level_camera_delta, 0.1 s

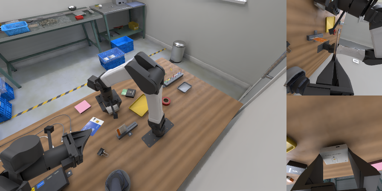R -186 621 417, -11 97 20, -83 2 -56, 70. L -216 453 203, 72 37 59, 28 -93 24, 0. Camera 1442, 0 76 65, 100 0 0

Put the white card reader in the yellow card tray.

R497483499501491504490
